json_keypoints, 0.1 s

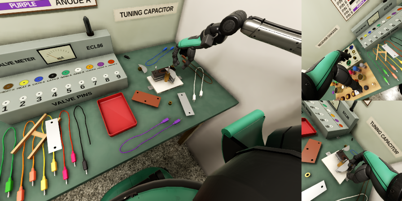R 451 -371 923, 0 1 -100, 93 36 0, 18, tips 15 30 125, 24 63 126, 6 63 125, -10 40 66, -21 39 59. L 320 378 1071, 0 0 -100, -100 0 0, 96, tips 15 12 123, 21 -106 124, 4 -106 125, -13 -107 122, -28 -104 102. Base. Head -28 47. Camera 133 -37 1261, 49 -32 -81, -46 -89 7
{"right": {"points": [451.7, -372.7, 1042.8, 433.5, -378.1, 922.8, 468.9, -364.5, 922.8], "thumb": [14.6, 30.2, 124.7], "index": [24.3, 63.1, 125.8], "middle": [6.4, 63.2, 125.4], "ring": [-9.5, 40.2, 65.9], "little": [-21.3, 39.0, 59.2]}, "left": {"points": [319.7, 377.9, 1191.1, 261.7, 377.8, 1071.1, 377.7, 377.9, 1071.1], "thumb": [15.1, 12.0, 123.1], "index": [21.1, -105.7, 124.2], "middle": [4.0, -106.2, 125.3], "ring": [-12.5, -106.9, 121.5], "little": [-28.1, -104.4, 102.2]}, "base": [0.0, 0.0, 0.000], "head": [-0.481, 0.820]}

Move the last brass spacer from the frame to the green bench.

{"right": {"points": [490.7, -381.6, 1041.0, 472.8, -385.4, 920.9, 509.7, -376.3, 921.1], "thumb": [14.7, 30.0, 124.7], "index": [24.3, 63.7, 125.8], "middle": [6.3, 63.1, 125.4], "ring": [-9.6, 40.3, 65.7], "little": [-21.2, 39.0, 59.3]}, "left": {"points": [320.0, 378.0, 1191.0, 261.9, 377.9, 1071.1, 377.9, 378.0, 1071.0]}, "base": [-0.1, 0.0, 0.000]}
